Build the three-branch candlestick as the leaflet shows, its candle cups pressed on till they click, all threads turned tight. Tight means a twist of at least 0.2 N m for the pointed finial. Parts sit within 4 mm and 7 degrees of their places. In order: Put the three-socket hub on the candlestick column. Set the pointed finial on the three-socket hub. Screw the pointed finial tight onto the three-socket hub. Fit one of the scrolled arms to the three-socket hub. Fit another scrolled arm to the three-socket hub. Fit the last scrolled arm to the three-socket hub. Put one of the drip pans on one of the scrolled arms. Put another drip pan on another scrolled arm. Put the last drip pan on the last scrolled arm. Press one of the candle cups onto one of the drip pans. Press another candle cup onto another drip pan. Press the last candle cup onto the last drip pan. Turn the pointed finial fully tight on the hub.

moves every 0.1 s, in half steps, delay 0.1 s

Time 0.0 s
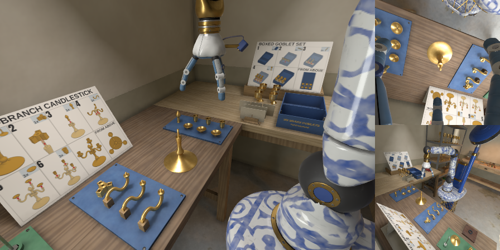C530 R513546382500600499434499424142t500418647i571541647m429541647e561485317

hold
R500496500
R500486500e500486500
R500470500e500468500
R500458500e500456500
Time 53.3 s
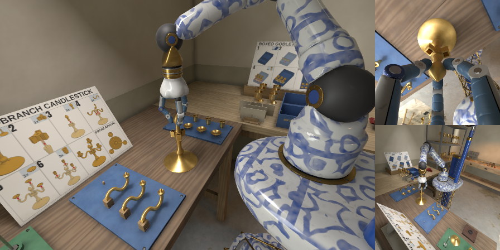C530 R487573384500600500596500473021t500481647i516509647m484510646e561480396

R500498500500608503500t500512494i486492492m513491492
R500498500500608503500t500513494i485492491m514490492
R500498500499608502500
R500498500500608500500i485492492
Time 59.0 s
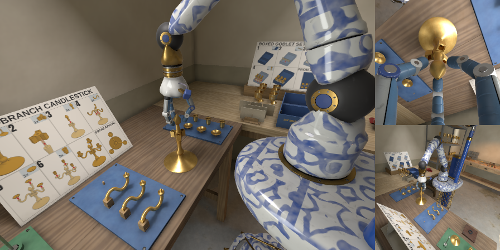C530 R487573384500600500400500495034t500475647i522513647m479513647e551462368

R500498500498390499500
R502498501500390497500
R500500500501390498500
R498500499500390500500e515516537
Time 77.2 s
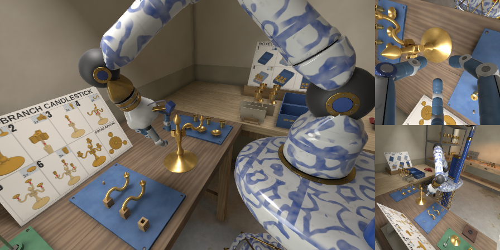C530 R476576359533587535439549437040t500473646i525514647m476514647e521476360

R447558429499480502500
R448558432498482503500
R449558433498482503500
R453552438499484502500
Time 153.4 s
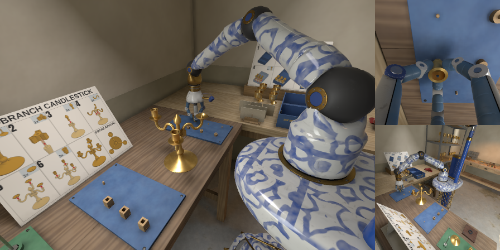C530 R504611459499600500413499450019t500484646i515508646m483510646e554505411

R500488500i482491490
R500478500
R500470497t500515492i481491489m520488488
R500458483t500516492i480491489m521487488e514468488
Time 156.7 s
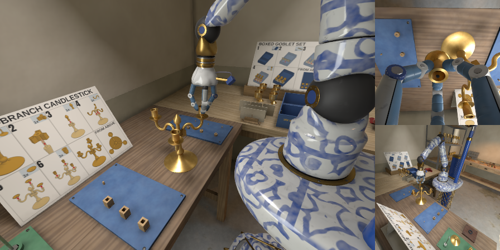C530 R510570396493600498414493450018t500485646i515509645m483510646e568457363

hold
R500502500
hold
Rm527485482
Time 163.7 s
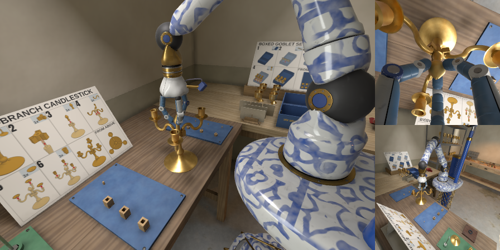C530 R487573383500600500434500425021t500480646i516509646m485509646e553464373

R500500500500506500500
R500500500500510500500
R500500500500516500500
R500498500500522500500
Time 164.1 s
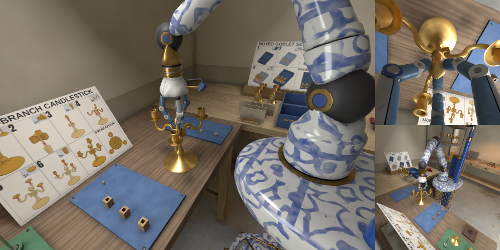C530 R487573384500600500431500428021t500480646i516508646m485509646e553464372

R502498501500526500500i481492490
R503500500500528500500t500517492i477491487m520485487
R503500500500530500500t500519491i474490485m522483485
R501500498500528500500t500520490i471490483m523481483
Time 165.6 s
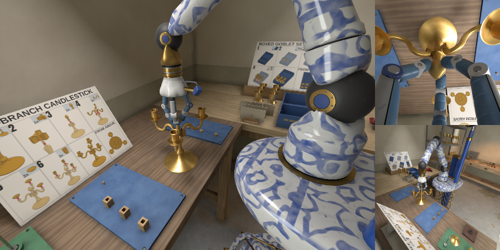C530 R487573384501600500408500461020t500481646i518504646m490513646e552463369

R501492498t500499500i501501500m499501500
R501488498t500499500i502501500m499500500
R500478500t500498500i502502500m499500500
R500466500t500495500i504504500m494501499
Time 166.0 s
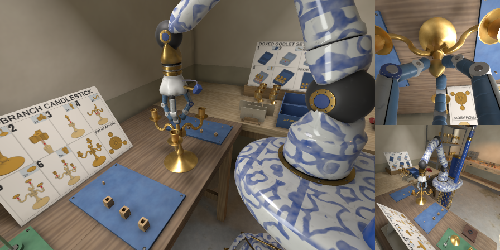C530 R487571383500600500408500461025t500478646i520505646m487515647e552463369

R503450500t500489500i508509500m486503500
R505438496t500484500i512511500m482505500
R517426490t500482500i514512500m481507500
R530422482t500489500m487505500
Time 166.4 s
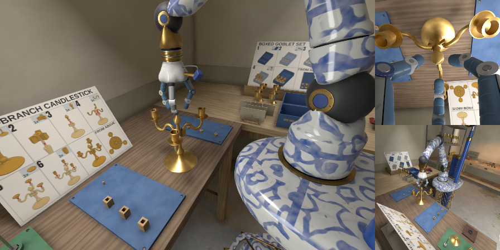C530 R488560383500600500408500461050t500465646i529514646m474518646e556460363

R540434477i507506500m492503500
R542450475
R533468481m498500500
R524480487
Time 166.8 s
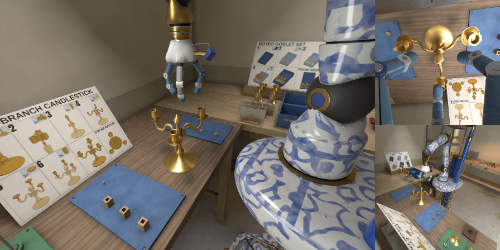C530 R495547379500600500408500461069t500457646i537521646m464522646e564454348

R512490494
hold
hold
hold
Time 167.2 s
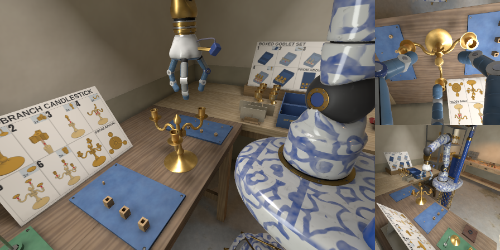C530 R497545377500600500408500461070t500457646i537521646m463522646e565453343

hold
hold
hold
hold
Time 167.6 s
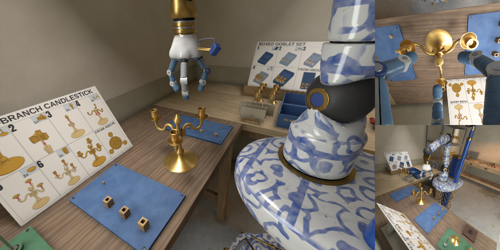C530 R497545377500600500408500461070t500457646i537521646m463522646e565453343

hold
hold
hold
hold
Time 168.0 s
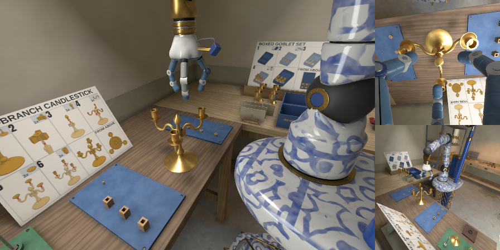C530 R497545377500600500408500461070t500457646i537521646m463522646e565453343

done
